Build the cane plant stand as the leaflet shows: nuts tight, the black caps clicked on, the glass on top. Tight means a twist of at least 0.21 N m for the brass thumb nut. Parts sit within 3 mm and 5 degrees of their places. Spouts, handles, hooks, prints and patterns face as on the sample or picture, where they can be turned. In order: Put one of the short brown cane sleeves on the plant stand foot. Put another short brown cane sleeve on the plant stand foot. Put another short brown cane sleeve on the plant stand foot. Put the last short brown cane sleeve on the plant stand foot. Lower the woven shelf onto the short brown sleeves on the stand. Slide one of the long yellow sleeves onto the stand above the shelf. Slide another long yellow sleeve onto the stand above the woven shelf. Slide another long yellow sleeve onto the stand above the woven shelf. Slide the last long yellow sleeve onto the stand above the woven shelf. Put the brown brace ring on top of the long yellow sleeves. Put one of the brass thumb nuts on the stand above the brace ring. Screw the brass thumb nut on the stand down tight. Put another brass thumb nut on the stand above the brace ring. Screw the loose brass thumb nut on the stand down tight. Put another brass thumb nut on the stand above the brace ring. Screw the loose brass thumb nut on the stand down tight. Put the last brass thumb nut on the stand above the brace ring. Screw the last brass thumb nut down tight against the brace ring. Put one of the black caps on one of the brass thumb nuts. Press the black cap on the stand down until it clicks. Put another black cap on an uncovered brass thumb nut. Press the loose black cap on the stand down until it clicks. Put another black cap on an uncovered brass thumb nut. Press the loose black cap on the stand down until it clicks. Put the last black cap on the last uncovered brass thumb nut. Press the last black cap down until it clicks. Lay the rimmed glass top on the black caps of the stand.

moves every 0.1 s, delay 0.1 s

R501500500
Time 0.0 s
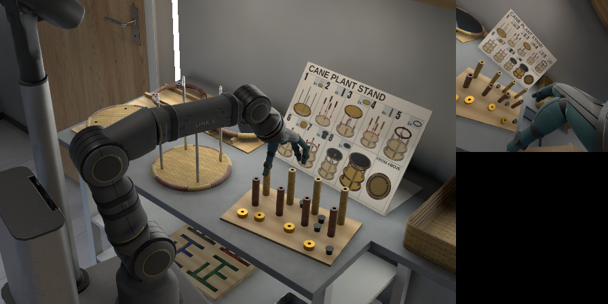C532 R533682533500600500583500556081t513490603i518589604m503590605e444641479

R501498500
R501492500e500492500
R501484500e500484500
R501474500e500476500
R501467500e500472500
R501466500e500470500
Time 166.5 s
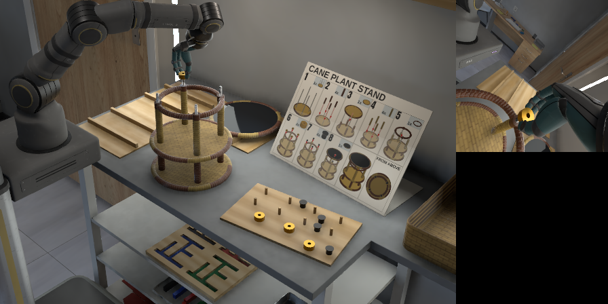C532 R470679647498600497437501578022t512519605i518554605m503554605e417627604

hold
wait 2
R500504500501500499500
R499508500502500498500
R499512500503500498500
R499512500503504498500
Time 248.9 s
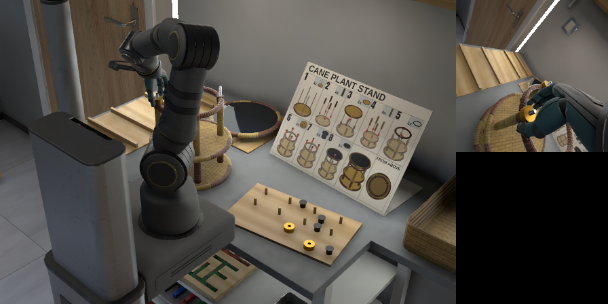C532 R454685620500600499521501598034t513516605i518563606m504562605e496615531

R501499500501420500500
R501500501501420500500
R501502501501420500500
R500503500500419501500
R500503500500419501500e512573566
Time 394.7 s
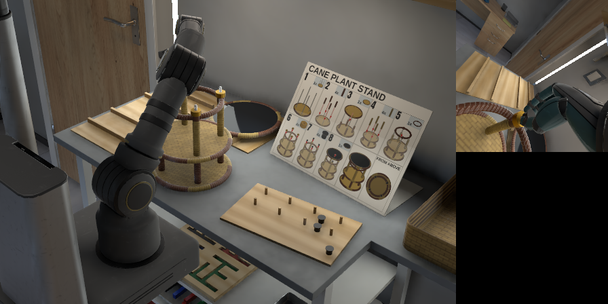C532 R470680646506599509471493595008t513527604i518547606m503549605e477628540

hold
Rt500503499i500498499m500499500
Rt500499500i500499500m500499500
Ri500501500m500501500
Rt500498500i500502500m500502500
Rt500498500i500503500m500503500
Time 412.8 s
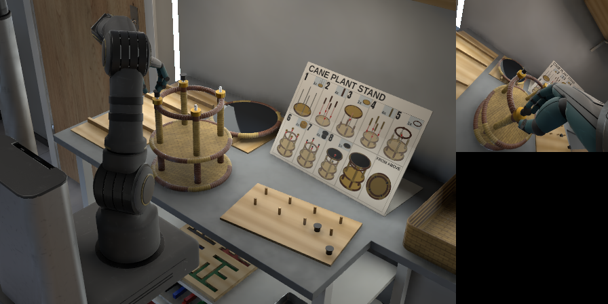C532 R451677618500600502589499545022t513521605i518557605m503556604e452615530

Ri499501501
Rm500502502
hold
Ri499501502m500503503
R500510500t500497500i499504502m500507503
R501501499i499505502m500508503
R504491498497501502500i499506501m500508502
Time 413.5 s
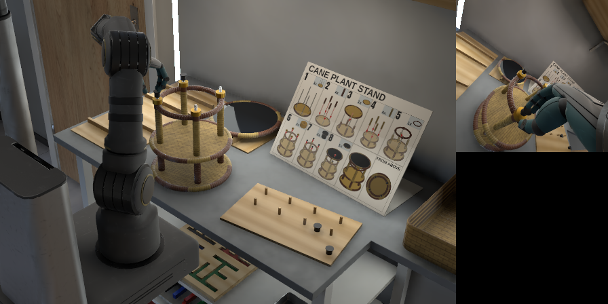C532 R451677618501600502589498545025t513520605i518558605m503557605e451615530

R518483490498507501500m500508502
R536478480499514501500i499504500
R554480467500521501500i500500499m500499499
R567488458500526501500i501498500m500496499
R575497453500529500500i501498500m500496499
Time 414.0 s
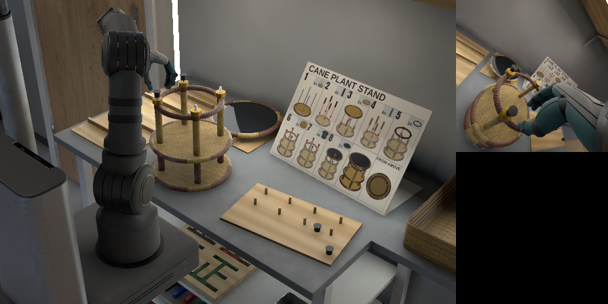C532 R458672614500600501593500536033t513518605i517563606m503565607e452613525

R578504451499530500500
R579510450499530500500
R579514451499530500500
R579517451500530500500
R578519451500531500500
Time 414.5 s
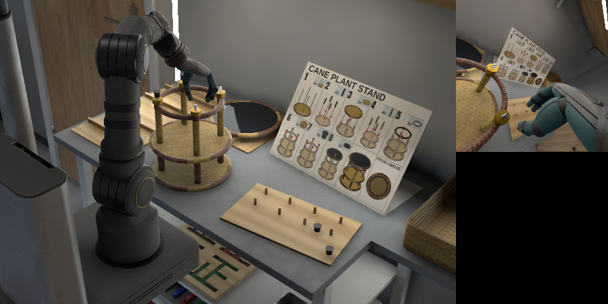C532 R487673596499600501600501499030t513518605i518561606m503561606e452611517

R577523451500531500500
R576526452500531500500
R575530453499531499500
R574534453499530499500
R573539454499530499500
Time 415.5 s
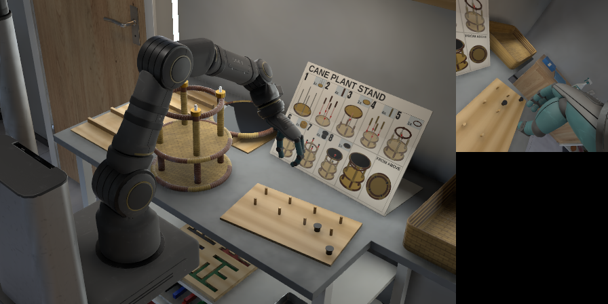C532 R543701560499600501566501425030t513518605i518561606m503561606e476621529

R538574476500529499500
R528573481500527499500
R518562488500522499500
R510548493500516500500
R505529496
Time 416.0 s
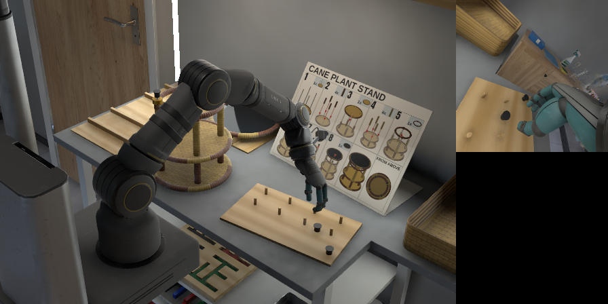C532 R556725553500600500537500407030t513518605i518561606m503561606e490636536

R502515498500505500500
hold
hold
hold
hold
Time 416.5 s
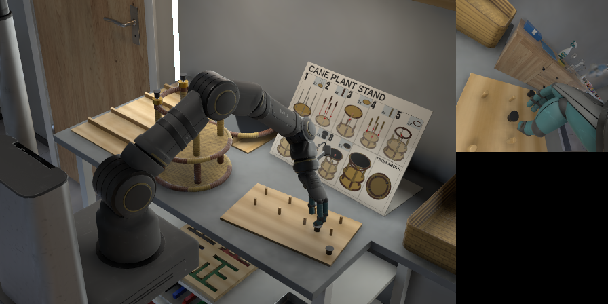C532 R557732552500600500529500404030t513518605i518561606m503561606e494641538

hold
hold
R499500500
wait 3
R504506501
R508513502
R509519503
R508520503
R505519502
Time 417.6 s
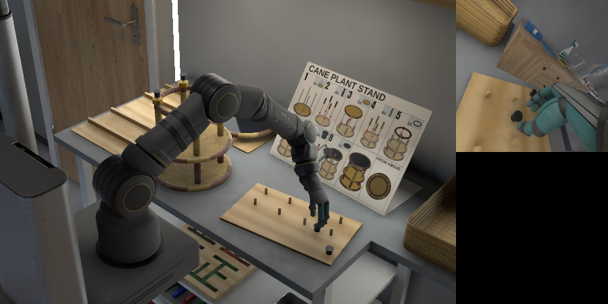C532 R559736552500600500529500404030t513518605i518561606m503561606e496645539

R502517500
R501512500
hold
hold
hold
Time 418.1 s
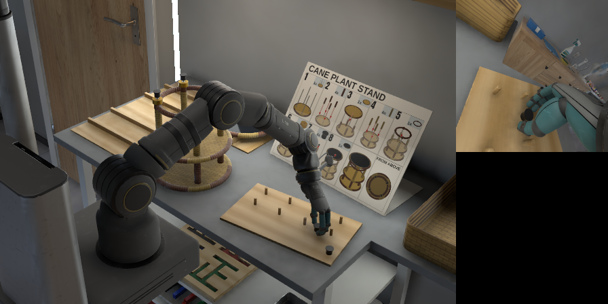C532 R559741553500600500529500404030t513518605i518561606m503561606e497649540

hold
Rt500503500i500495500m500496500
Rt500506500i500493500m500494500
Ri500493500m500494500
Rt500505500i500493500m500494500
Rt500505500i500493500m500494500
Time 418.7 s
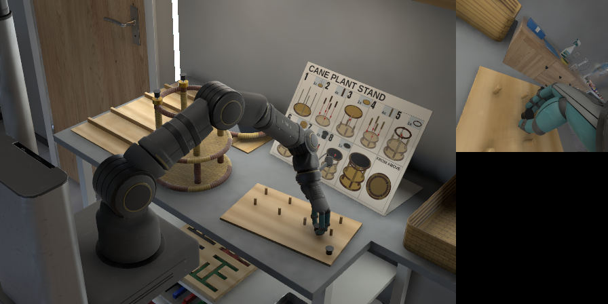C532 R559741553500600500529500404018t513523605i518554606m504555606e497649540

Rt500505500i500493500m500494500
Rt500506499i500492499m500494499
Rt500501500i500497499m500494500
Rt500505499i500495498m500499499
Rt501509498i499494498m500499499
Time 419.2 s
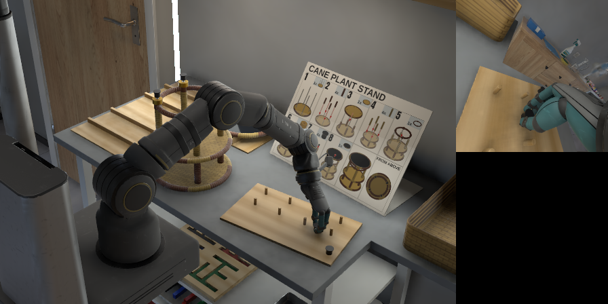C532 R559741553500600500529500404010t512525605i518548606m503548606e497649540

R500498500t501510497
R500490500
R499479501500499500500t501508498m500498499
R496470505500496500500
R490463512500490500500
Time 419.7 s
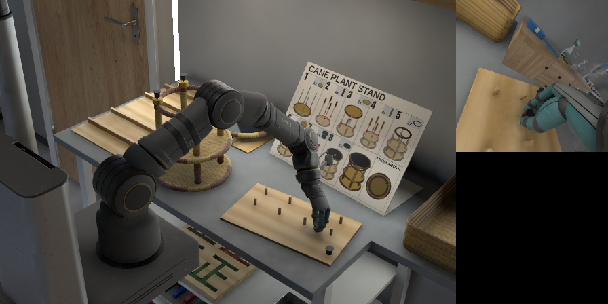C532 R559739553500600500530500404009t512527605i518548606m503549606e496647540

R481457524500482500500e477464494
R471451536500473500500e469459493
R462447547500467500500e463457492
R455446555500462500500
R452446559500461500500
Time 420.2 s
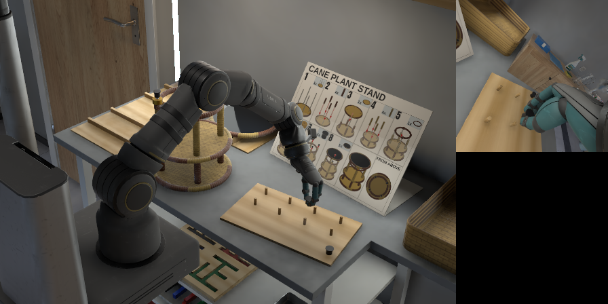C532 R552723562500600501551500414009t512526605i518548606m503549606e487634538

R450448561500460500500
R449449562500460500500
R449450562500459500500
R449450563500459500500
R448451563500459500500
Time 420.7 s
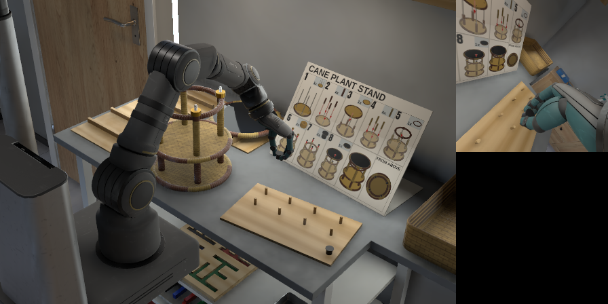C532 R534704585500600501587500450009t512526605i518548606m503549606e473622535

R448452564500459500500
R447453564500459500500
R447455565500460500500
R448458564500460500500
R451466560500463501500
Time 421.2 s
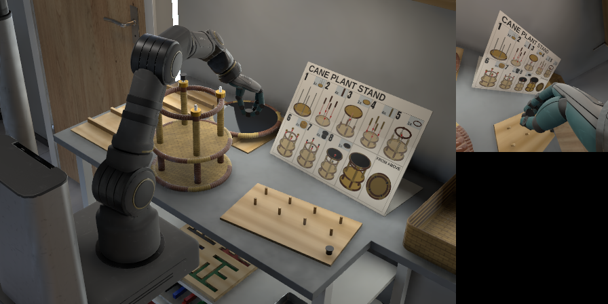C532 R512684611500600500600500507009t512526605i518548606m503549606e465619534

R457475553500467501500
R466484541500475501500e503508512
R476490530501482500500
R487495517501489500500
hold
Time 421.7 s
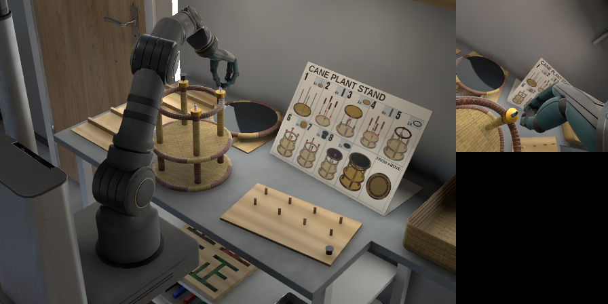C532 R498676628500600499591500541009t512526605i518548606m503549606e465621538

hold
hold
R500500500
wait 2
R501502499501500498500
R501503499502500495500
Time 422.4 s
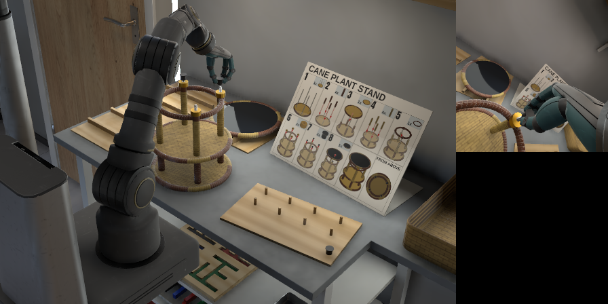C532 R497676631500600500589500546009t512526605i518548606m503549606e465622538

R501505499502500495500
R501506500502500496500
R501507500
R502507499
R501507499500500499500
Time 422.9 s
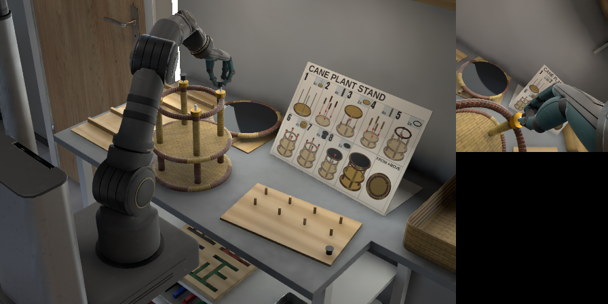C532 R497678631505600502589495546009t512526605i518548606m503549606e464621538

R501507499
hold
hold
hold
hold
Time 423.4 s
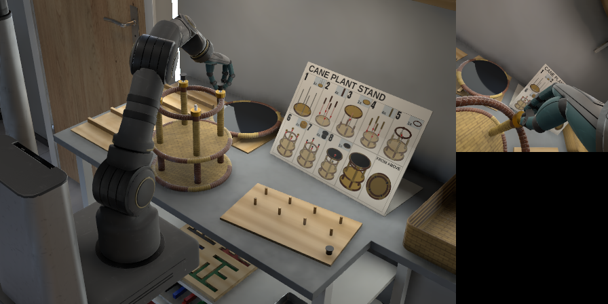C532 R497680631506600502589494546009t512526605i518548606m503549606e464621538

hold
hold
hold
R502500499
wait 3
Rt500506498i500495498
Rt500502500i500498500m500499500
Rt500499500i500501500m500501500
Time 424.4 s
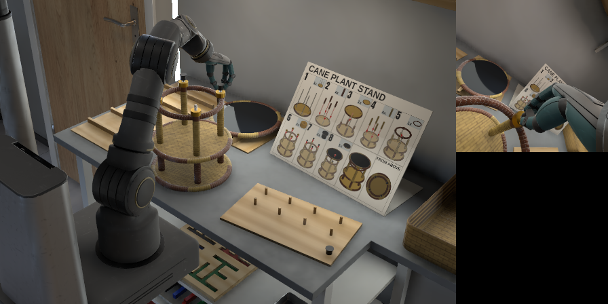C532 R497680631506600502589494546009t512526605i518548606m503549605e464621538

Rt500499500i500501500m500502500
Rt500498500i500502500m500502500
Rt500498500i500503500m500503500
Rt500495500i499507500m500506500
Ri500508499m500506500
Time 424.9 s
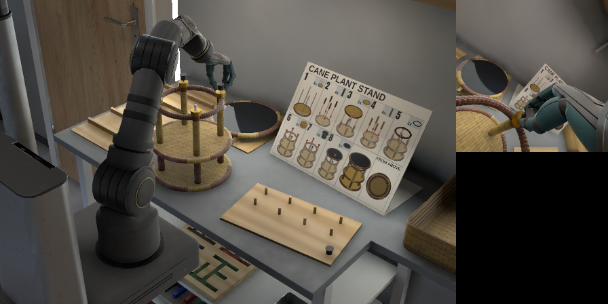C532 R497680630506600502589494546014t512524605i518551607m503551606e464621538

Rt500498500i500505499
hold
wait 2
R501499500500500501500t501501500
R501495500499500503500
R501490500498500506500
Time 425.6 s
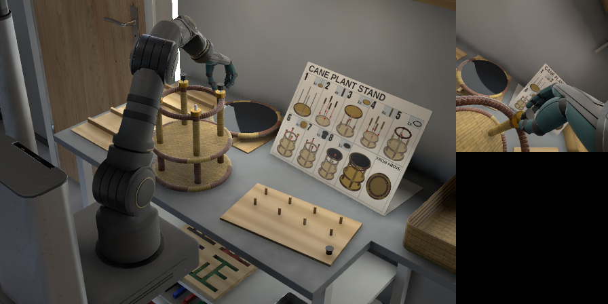C532 R497680631505600502589494546024t512521605i518557605m503557606e464621538

R501487500
R501486499
R499488498499500502500
R496491496
R493495495
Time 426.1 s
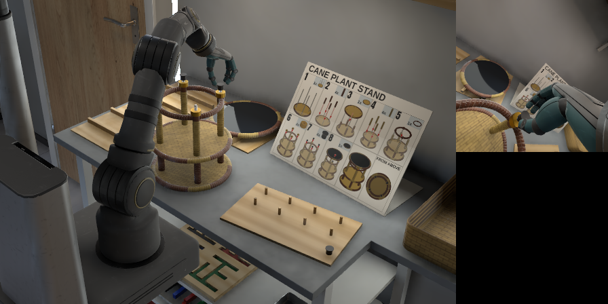C532 R497676630500600500589500546023t513521605i518557605m503557606e465621538

R491498494
R492501495
R495504496
R498507498
R500509499
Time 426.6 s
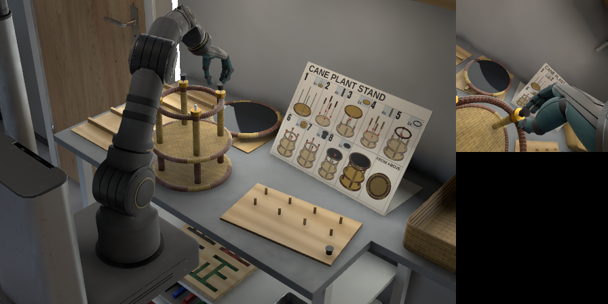C532 R494676629500600500589500546023t513521605i518557605m503557606e464620536

R500510499
R500511499
R500513499t500500499
R500515500
hold
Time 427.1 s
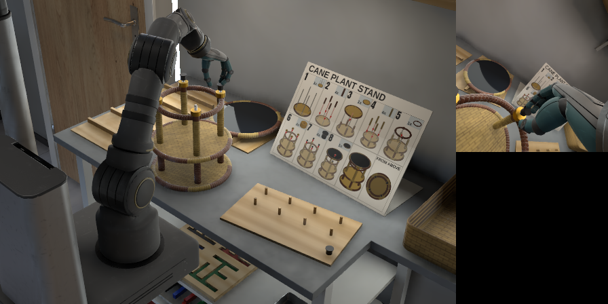C532 R494677629501600501589498546023t513522605i518557605m503557605e463620536

hold
R500514499
Rm501501501
Rm501502501
hold
R500512500t500496501i499504501m500506502
R500503500i499505501
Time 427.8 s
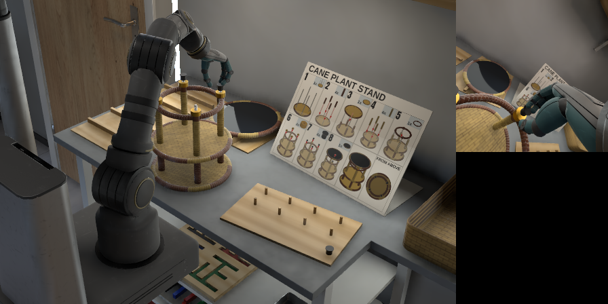C532 R494677629502600502589497546024t513521604i518557605m504557604e463620536

R503493497t500497500i499505501m500507502
R513491485498498502500i499505501
R526493469499495501500
R537502451500492501500i501500500m500500499
R545514439500490501500i501498499m500498499
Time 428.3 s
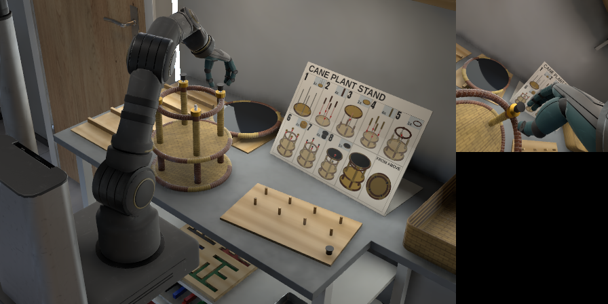C532 R497675624500600500588500548033t513518604i517563606m504564606e463618533

R550525432500489500500m500497499
R551531430500489500500i500499500
R551534430500488500500
R551536431500488500500
R551537431500489500500
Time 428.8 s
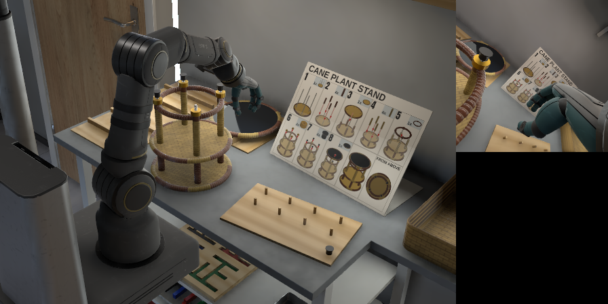C532 R517686597499600500579500562030t513518604i518561606m504561605e460612516

R551538431500489500500
R551538431500489499500
R552539431499488499500
R551540432499488499500e542510474
R551541432500488499500
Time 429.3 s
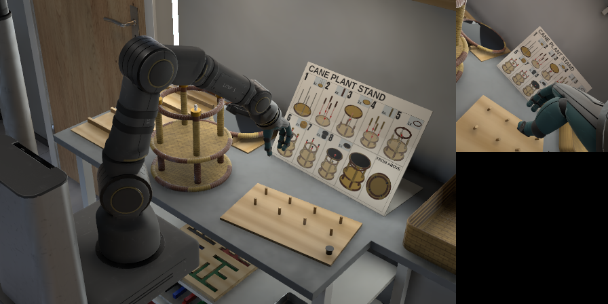C532 R534700574499600500570501572030t513518604i518561606m504561605e464612512

R551541433500488499500
R550541433501488499500
R549542433501488499500
R548545434500489500500
R545547438500489500500
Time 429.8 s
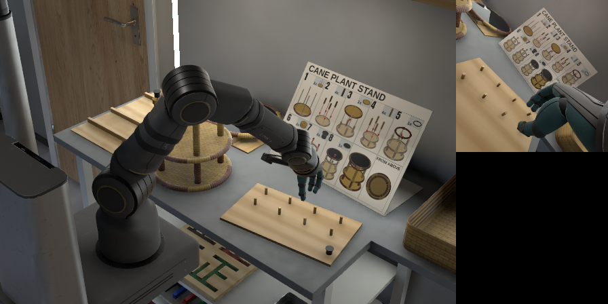C532 R552715549499600500558500582030t513518604i518561606m504561605e484620497

R540547445500490500500
R531541457500492499500
R522532469500494499500
R512520482
R506510491
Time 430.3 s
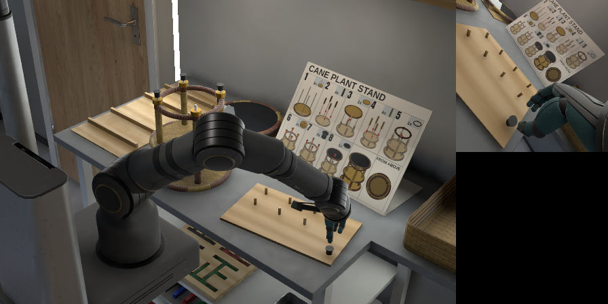C532 R565731531500600501548500588030t513518604i518561606m504561605e497636483

hold
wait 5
R500499502
hold
hold
hold
